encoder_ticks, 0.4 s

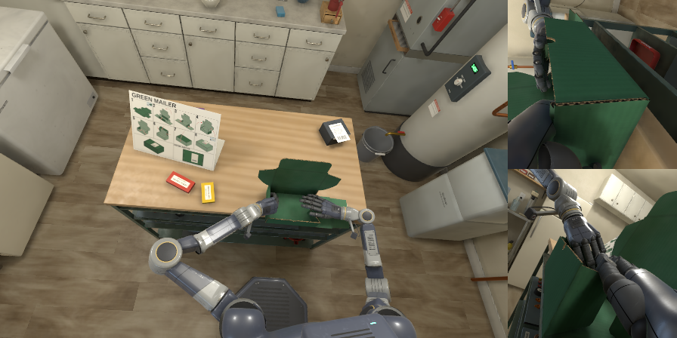R joints 48 41 -55 77 106 -77 -64, 494 -93 891, 0 64 -77, 27 74 62, 28, tips 51 106 73, 27 143 97, 4 154 102, -17 145 97, -40 121 86. L joints 53 96 -109 104 84 -15 -49, 538 116 912, 69 -1 -72, 0 100 -1, 5, tips 10 -39 123, 21 -58 123, 5 -59 124, -12 -59 121, -28 -62 109. Torso joints 515. Base. Camera 159 254 1972, 45 -6 -89, 5 -99 9
2592,2510,1422,2925,3253,1168,1317,28,51,106,73,27,143,97,4,154,102,-17,145,97,-40,121,86,2649,3144,802,3236,3009,1881,1489,5,10,-39,123,21,-58,123,5,-59,124,-12,-59,121,-28,-62,109,515,0,0,2048

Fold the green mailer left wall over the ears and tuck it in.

2585,2513,1418,2907,3251,1165,1326,29,51,104,75,27,144,97,4,154,102,-17,145,97,-41,115,91,2649,3126,785,3230,2966,1900,1492,0,11,-42,122,21,-58,123,5,-59,124,-12,-59,121,-28,-63,109,513,0,0,2048
